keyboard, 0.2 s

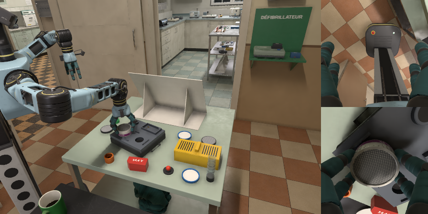R -205 554 835, 0 100 0, 97 0 26, 52, tips 19 -34 130, 19 34 131, -19 35 131, -19 -34 131. L -535 384 1176, 0 100 0, 58 0 -82, 112, tips 19 66 131, 19 -66 131, -19 -66 131, -19 66 131. Base. Camera 632, -2 47 88, 100 5 0

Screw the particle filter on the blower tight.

R> f1 e23 x15
